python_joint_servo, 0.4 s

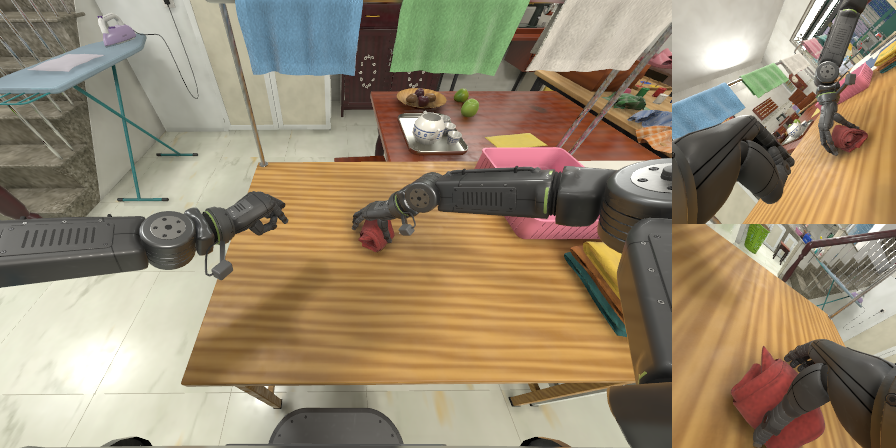R joints 95 37 -120 92 104 -27 -16, 552 -95 799, 0 0 -100, 49 87 0, 81, tips 12 -10 103, 18 89 104, 4 90 105, -10 90 102, -24 88 86. L joints 108 66 -128 131 160 19 -73, 477 111 929, 41 -43 -80, -57 57 -59, 0, tips 17 -37 68, 15 -41 105, 5 -37 62, -9 -34 56, -19 -32 50. Torso joints 637. Base. Head 0 48. Camera 132 1 1305, 67 0 -75, 0 -100 0
right.servo_j([1.663, 0.647, -2.093, 1.599, 1.819, -0.466, -0.279])
right.gripper.move(0.081)
right.move_thumb(0.012, -0.010, 0.103)
right.move_index(0.018, 0.089, 0.104)
right.move_middle(0.004, 0.090, 0.105)
right.move_ring(-0.010, 0.090, 0.102)
right.move_little(-0.024, 0.088, 0.086)
left.servo_j([1.880, 1.153, -2.235, 2.292, 2.793, 0.324, -1.272])
left.gripper.move(0.000)
left.move_thumb(0.017, -0.037, 0.068)
left.move_index(0.015, -0.041, 0.105)
left.move_middle(0.005, -0.037, 0.062)
left.move_ring(-0.009, -0.034, 0.056)
left.move_little(-0.019, -0.032, 0.050)
torso.move(0.637)
base.move(0.000, 0.000, 0.000)
head.move(0.001, 0.839)

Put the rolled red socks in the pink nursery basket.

right.servo_j([1.655, 0.644, -2.092, 1.592, 1.817, -0.462, -0.282])
right.gripper.move(0.080)
right.move_thumb(0.012, -0.007, 0.104)
right.move_index(0.018, 0.085, 0.105)
right.move_middle(0.004, 0.087, 0.105)
right.move_ring(-0.010, 0.087, 0.102)
right.move_little(-0.024, 0.086, 0.087)
left.servo_j([1.903, 1.168, -2.251, 2.297, 2.808, 0.316, -1.281])
left.move_thumb(0.017, -0.037, 0.067)
left.move_middle(0.005, -0.037, 0.063)
left.move_ring(-0.009, -0.033, 0.056)
